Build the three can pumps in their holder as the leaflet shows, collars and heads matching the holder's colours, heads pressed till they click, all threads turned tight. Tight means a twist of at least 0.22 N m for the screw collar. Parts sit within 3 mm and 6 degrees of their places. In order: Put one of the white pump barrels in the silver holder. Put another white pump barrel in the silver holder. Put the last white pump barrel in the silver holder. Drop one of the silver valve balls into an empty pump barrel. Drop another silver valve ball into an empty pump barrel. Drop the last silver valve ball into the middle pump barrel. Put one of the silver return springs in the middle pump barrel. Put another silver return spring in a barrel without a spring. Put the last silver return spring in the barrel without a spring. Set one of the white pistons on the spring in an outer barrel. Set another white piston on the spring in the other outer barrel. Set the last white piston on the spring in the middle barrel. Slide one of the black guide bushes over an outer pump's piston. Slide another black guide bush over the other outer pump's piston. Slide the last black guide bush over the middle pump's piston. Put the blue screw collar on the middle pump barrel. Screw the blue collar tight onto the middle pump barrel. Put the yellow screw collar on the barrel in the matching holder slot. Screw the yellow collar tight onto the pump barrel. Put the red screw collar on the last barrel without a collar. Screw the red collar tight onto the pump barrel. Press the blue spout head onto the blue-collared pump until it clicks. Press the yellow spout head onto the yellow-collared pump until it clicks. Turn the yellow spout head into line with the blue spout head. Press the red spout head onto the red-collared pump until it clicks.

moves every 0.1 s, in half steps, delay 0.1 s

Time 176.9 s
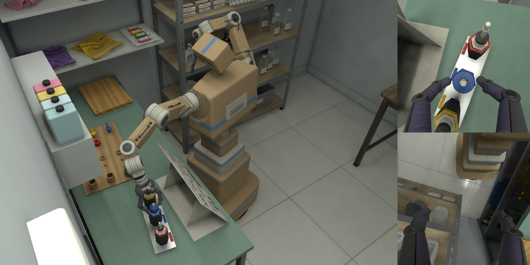C543 R498792725500600500431500427126t500426646i500574647e549722746 L443819471529591472430500429048t500533645i500468647e449742541

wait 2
L502498501502496504500
L503498500502492510500
L504496498507484516500
L506496499511478522500
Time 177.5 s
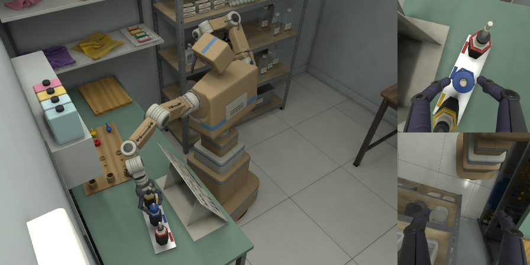C543 R498792725500600500431500427126t500426646i500574647e549722746 L443820471526593474433498426050t500534646i500467647e450742541

L506496499511474524500
L506496499513474526500
L504496498515472523500
L504496498516472521500
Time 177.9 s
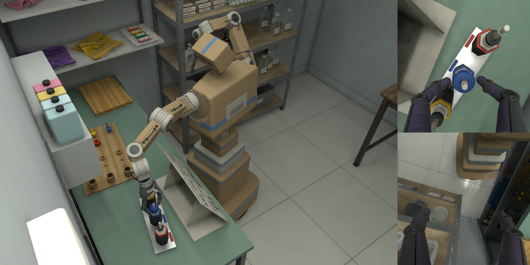C543 R498792725500600500431500427126t500426646i500574647e549722746 L443819471513598486448495415050t500534646i500467647e454745538

L504496498515476520500
L506496499513480518500t500494500i500505500
L504498501510484510500
L504498501506490505500t500494500i500505500
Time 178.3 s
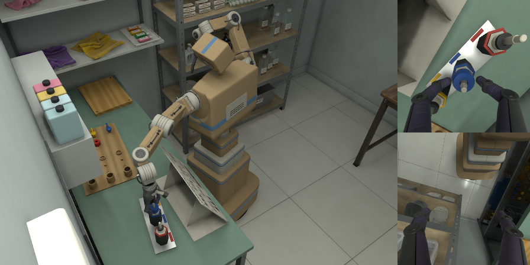C543 R498792725500600500431500427126t500426646i500574647e549722746 L443819471502600498463499407045t500531646i500469647e454752534

L503498500503496503500t500494500i500505500
Lt500494500i500505500
Lt500495499i500506499
Lt500487495i500520493
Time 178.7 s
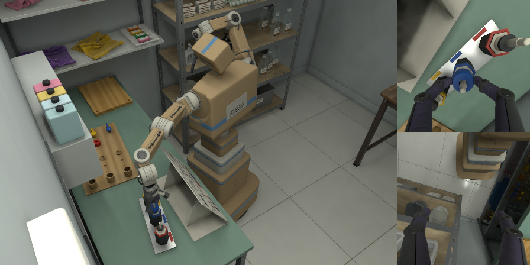C543 R498792725500600500431500427126t500426646i500574647e549722746 L443819471500600500466500406037t500526647i500472647e455754534

Lt500478491i500532487
Lt500476490i500535485
Lt500476490i500536484
L503498503
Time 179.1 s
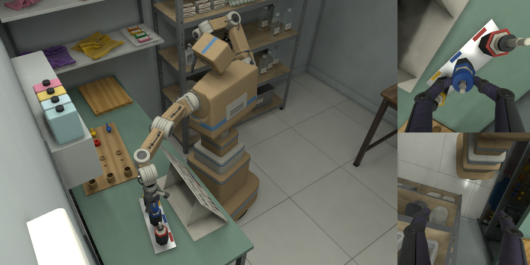C543 R498792725500600500431500427126t500426646i500574647e549722746 L443819471500600500466500406034t500524646i500473646e455754534

hold
hold
L503498503499540502500
L503498503499582502500
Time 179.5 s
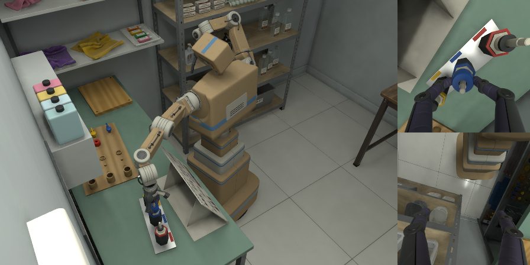C543 R498792725500600500431500427126t500426646i500574647e549722746 L443819471500600500464500407034t500524646i500473646e455754534

L504496501500602500500
L504498501500604500500
L504498501500604500500
L504496501500604500500
